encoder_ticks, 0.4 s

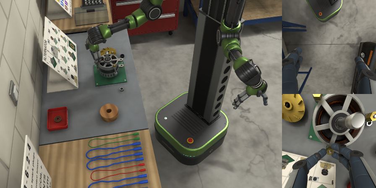R joints 13 13 74 -37 -84 -94, 526 -385 136, 0 5 -100, 11 99 5, 11, tips 0 -14 145, 12 14 147, -12 13 147. L joints 52 -14 124 -42 -106 -101, 198 481 256, 0 0 -100, -81 59 0, 126, tips 0 75 145, 12 -74 147, -12 -74 147. Torso joints 831. Base. Camera 1175 893 1439, -40 -52 -76, -77 63 -3
2196,2199,2889,1623,1096,980,11,0,-14,145,12,14,147,-12,13,147,2635,1885,3458,1572,838,898,126,0,75,145,12,-74,147,-12,-74,147,831,0,0,2048

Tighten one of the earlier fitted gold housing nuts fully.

2199,2243,2827,1637,964,1186,0,0,1,139,12,-2,142,-12,0,141,2634,1885,3458,1572,838,898,126,0,75,145,12,-74,147,-12,-74,147,831,0,0,2048
